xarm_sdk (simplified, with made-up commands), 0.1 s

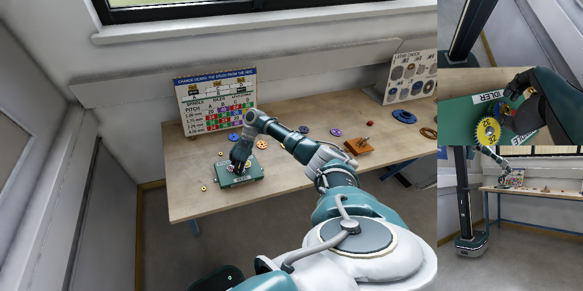R 452 -295 939, -5 8 -100, -58 81 9, 29, tips 15 25 125, 24 69 125, 7 68 125, -10 40 66, -21 39 60. Base. Head -25 51. Camera 123 -37 1601, 57 -26 -78, -42 -91 0
arm.set_servo_cartesian([452.1, -294.9, 939.1, 174.6, 0.7, -144.3])
arm.set_gripper_position(252)
arm.move_thumb(14.9, 25.1, 124.6)
arm.move_index(24.1, 68.7, 125.0)
arm.move_middle(6.5, 68.5, 124.9)
arm.move_ring(-9.8, 39.9, 65.7)
arm.move_little(-21.3, 38.8, 59.5)
base.move(0.0, 0.0, 0.0)
head.move(-24.6, 51.2)

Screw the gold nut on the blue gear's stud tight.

arm.set_servo_cartesian([452.0, -295.4, 938.0, 175.2, -0.1, -115.5])
arm.set_gripper_position(246)
arm.move_thumb(15.0, 24.7, 124.4)
arm.move_index(24.1, 68.5, 125.0)
arm.move_middle(6.1, 68.0, 125.5)
arm.move_ring(-9.8, 40.4, 65.5)
arm.move_little(-21.1, 38.8, 59.5)
base.move(0.0, -0.2, 0.0)
